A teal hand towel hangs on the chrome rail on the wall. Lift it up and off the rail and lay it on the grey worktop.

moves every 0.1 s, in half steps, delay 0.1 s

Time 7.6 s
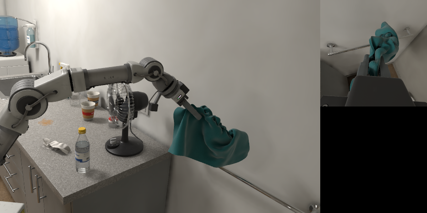C522 R541593463569567527537500407017e420569414

hold
R502502499
hold
hold
hold
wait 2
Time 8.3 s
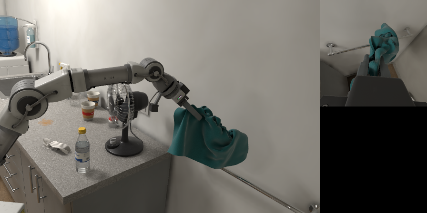C522 R541593463569567527537500407017e420569414

hold
hold
hold
hold
hold
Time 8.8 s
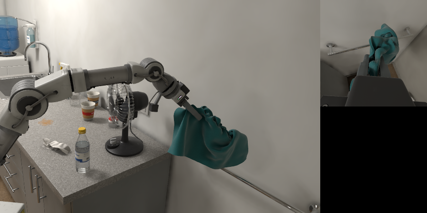C522 R541593463569567527537500407017e420569414

hold
hold
hold
hold
hold
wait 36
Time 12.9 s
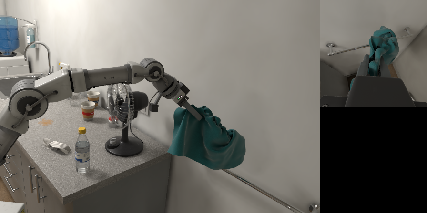C522 R541593463569567527537500407017e420569414

hold
hold
hold
hold
hold
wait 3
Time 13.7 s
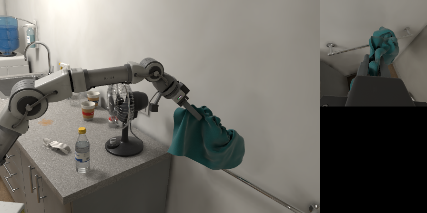C522 R541593463569567527537500407017e420569414

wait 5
R477492510498498504500
R452482520497494505500
R422468532495490507500
R408464540495486510500
R396460544493484511500
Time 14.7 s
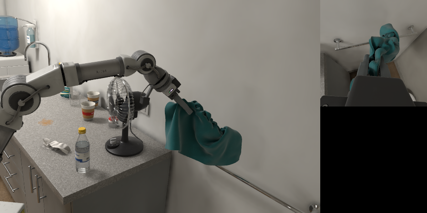C522 R530589467565570529541499409016e415567414

R394460546493484511500
R390458547493484511500
R390456547495482510500
R385454551495480510500
R375450557497478508500
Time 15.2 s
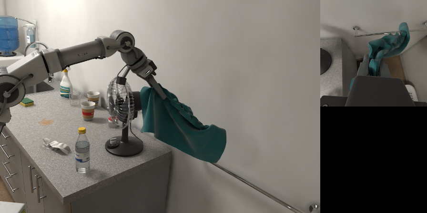C522 R506581478554577533552499415016e404562414

R382464556495480507500
R395478556495480510500
R387480565497478508500
R383480569498476507500
R382484572497474505500
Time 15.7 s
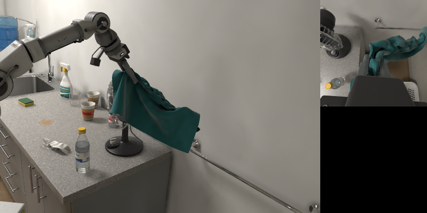C522 R479573491545581537565499424016e395560414

R385492572497474505500
R383496576498474507500
R388500569497474505500
R393504565498474504500
R386506563498474504500
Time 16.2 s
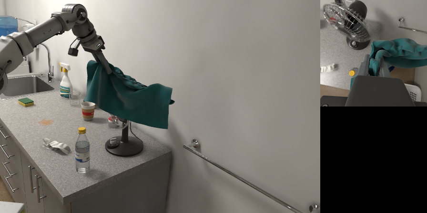C522 R452572507536584541577498437016e390559416

R373504564500470506500
R375506563500470506500
R373508558501470504500
R375512554501472504500
R386514545501474502500
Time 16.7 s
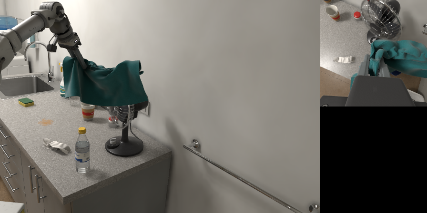C522 R423573521526584547589499454015e386558418

R382514546500472503500
R373520551500470503500
R373528558501468504500e503504519
R384538565503470503500e511508525
R401546569504474502500e517512535
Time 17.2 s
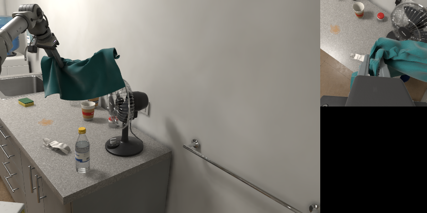C522 R396577532516584552596499472015e383558420

R407558576504474505500e512516542
R416568583505476503500
R442574583506480500500
R457578585506482500500
R462582588507484502500
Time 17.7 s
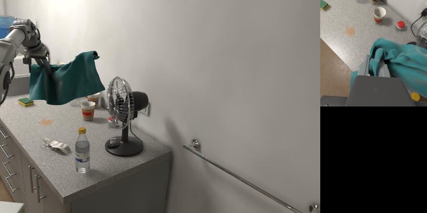C522 R378592551507581558599500488015e385562431

R468584588507484502500
R470588588507484502500
R473590589507486502500
R476590586508486501500
R481584585508488501500
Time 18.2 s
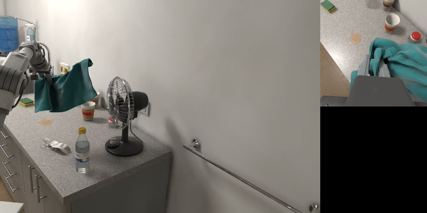C522 R370613572501578563600501498015e388570447

R481580582507488499500
R480576578507488499500
R482560562507488499500
R488542544506492500500
R492522525503494500500
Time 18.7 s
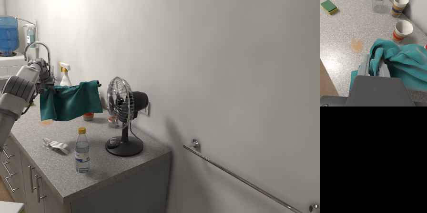C522 R366631591496574567600500506015e388583464

hold
hold
hold
hold
hold
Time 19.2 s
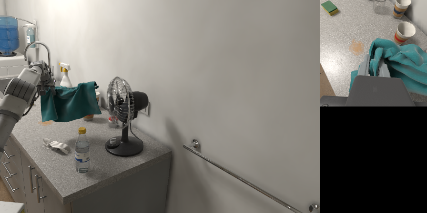C522 R365633593495573568600500507015e387586466

R500502500
hold
hold
R500500500
hold
hold
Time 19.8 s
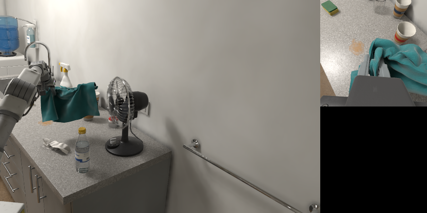C522 R365633593495573568600500507015e387586466

hold
hold
hold
hold
hold
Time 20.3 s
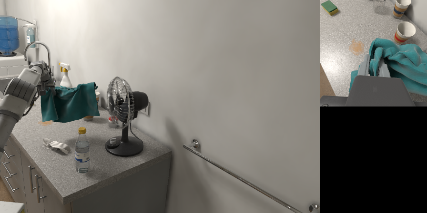C522 R365633593495573568600500507015e387586466

hold
hold
hold
hold
hold
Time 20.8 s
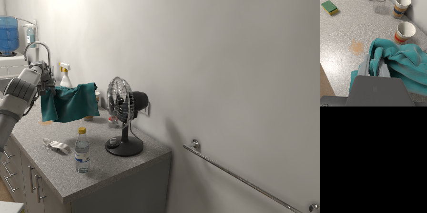C522 R365633593495573568600500507015e387586466

hold
hold
hold
hold
hold
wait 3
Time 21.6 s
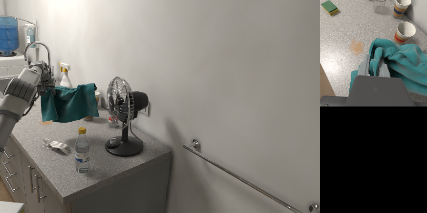C522 R365633593495573568600500507015e387586466

hold
hold
hold
hold
hold
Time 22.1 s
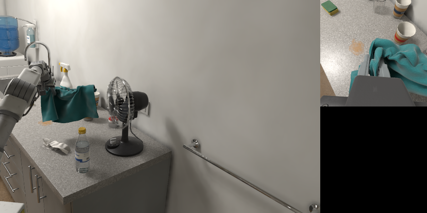C522 R365633593495573568600500507015e387586466

hold
hold
hold
hold
hold
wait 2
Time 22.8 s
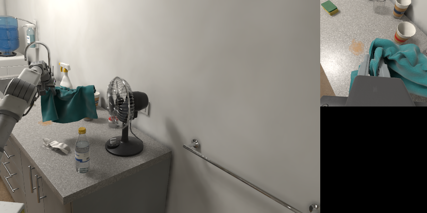C522 R365633593495573568600500507015e387586466

hold
hold
hold
hold
hold
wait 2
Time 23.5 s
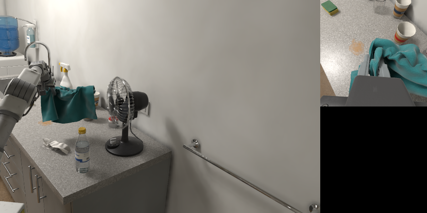C522 R365633593495573568600500507015e387586466

hold
hold
hold
hold
hold
hold
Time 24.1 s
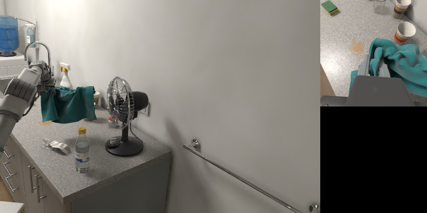C522 R365633593495573568600500507015e387586466

hold
hold
hold
hold
hold
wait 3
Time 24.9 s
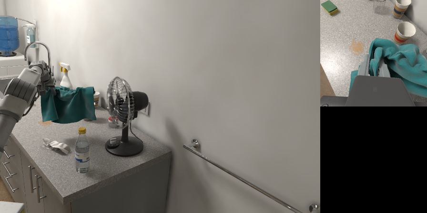C522 R365633593495573568600500507015e387586466

hold
hold
R498522507500496500500
R496546514500494500500
R495572522497492500500
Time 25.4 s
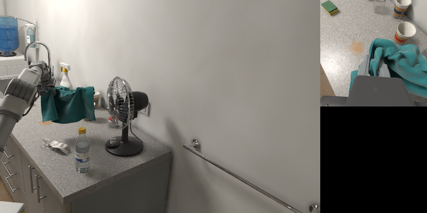C522 R365634593495573568600500507015e387587467

R494578526497492500500
R494584526497492500500
R494584524500492500500
R496578520500492500500
R496574517
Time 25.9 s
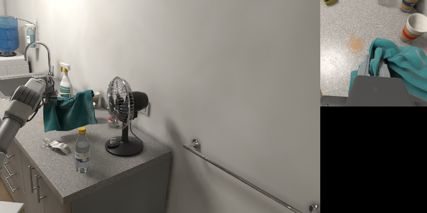C522 R364653600492574567599500512015e388596474

R493572516
R492568515
R491568511498494501500
R489570509
R491570508
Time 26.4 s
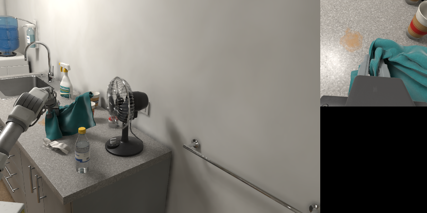C522 R364669603491574567599500513015e387605479

R488572508
R490566506497496500500
R488558505
R491540502
hold
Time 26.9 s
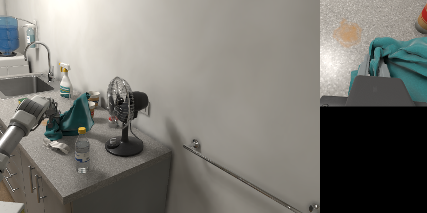C522 R363684606491573567599500514015e386612483

hold
hold
hold
hold
R500500500
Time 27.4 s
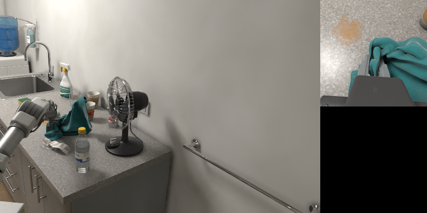C522 R362686606490574566599500514015e386614484

R500500500500496500500
hold
hold
hold
hold
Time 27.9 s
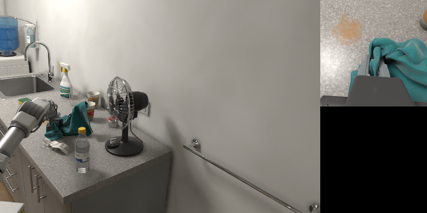C522 R363686606490574566599500515015e386614484

hold
hold
hold
hold
hold
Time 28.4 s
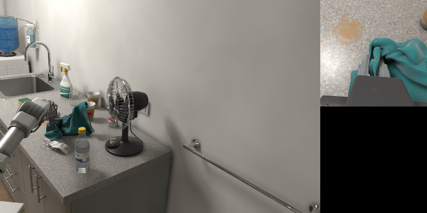C522 R363686606490574566599500515015e386614484

hold
hold
hold
hold
hold
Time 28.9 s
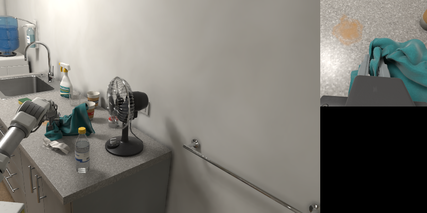C522 R363686606490574566599500515015e386614484

hold
hold
hold
hold
hold
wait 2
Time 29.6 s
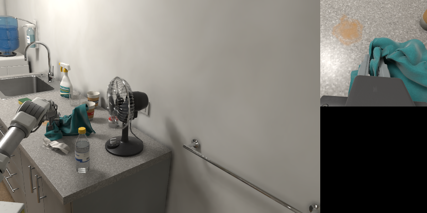C522 R363686606490574566599500515015e386614484

hold
hold
hold
hold
hold
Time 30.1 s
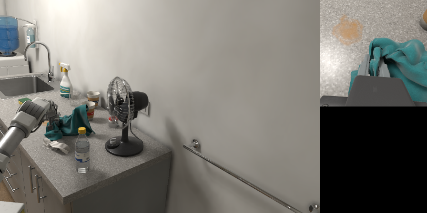C522 R363686606490574566599500515015e386614484

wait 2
R500498497500500500540
R499496496500500500540
R500496497500498500535
R502496496
R504482486e516482491
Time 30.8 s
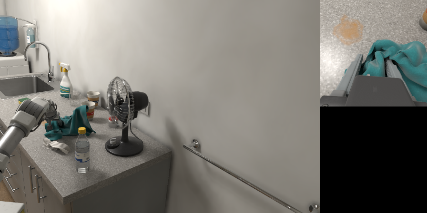C522 R362686605490574567599500515054e386613483

R503460476
R505442469
R504436465
R506422461
R507412459
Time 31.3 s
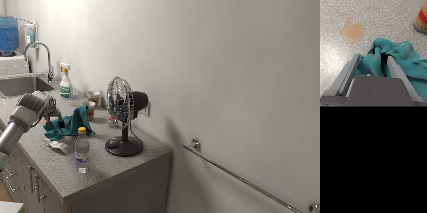C522 R363676599490574567599500515060e390603478

R506404464
R505404466
R504422473
R503442482
R499472490
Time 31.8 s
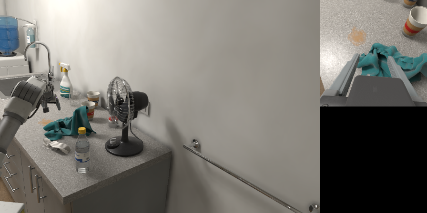C522 R365653590490574567599500515060e392588467

R500488497
hold
hold
hold
hold
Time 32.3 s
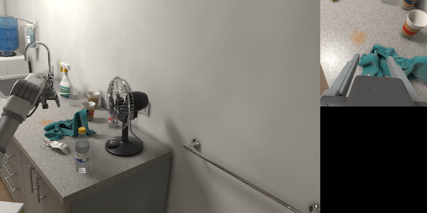C522 R365649589490574566599500515060e392586465

hold
hold
hold
hold
hold
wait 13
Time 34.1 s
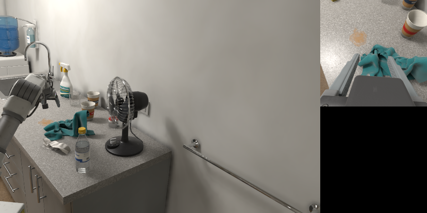C522 R365649589490574566599500515060e392586465

hold
hold
hold
hold
hold
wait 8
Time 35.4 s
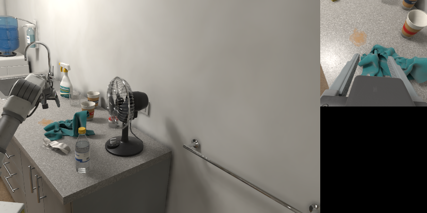C522 R365649589490574566599500515060e392586465

hold
hold
hold
hold
hold
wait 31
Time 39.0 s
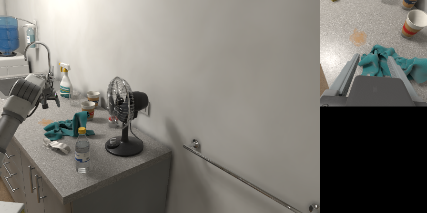C522 R365649589490574566599500515060e392586465

hold
hold
hold
hold
hold
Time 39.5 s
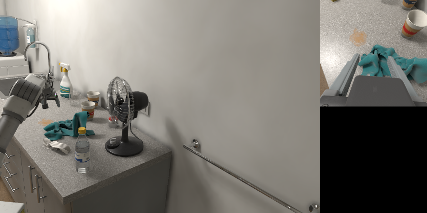C522 R365649589490574566599500515060e392586465

done
